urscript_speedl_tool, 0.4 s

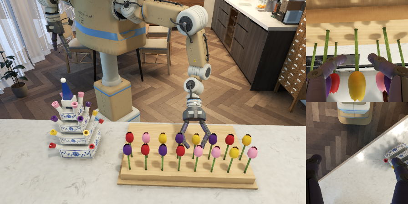R -441 374 962, 0 100 0, 73 0 -69, 126, tips 0 -74 146, 0 74 147. L 160 597 562, -3 67 -74, 100 0 -4, 39, tips 0 28 146, 0 -27 147. Base. Camera 714, 0 57 82, 100 0 0

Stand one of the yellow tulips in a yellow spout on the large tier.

speedl(in_tool([0.000, 0.000, 0.000, 0.00, 0.00, 0.00]), a=5) # right
rq_move(0) # right
set_thumb([0.000, 0.000, 0.000]) # right
set_index([0.000, 0.000, 0.000]) # right
speedl(in_tool([0.002, 0.000, 0.011, 0.00, 0.00, 0.00]), a=5) # left
rq_move(177) # left
set_thumb([0.000, 0.000, 0.000]) # left
set_index([0.000, 0.000, 0.000]) # left
set_base([0.000, 0.000, 0.000])
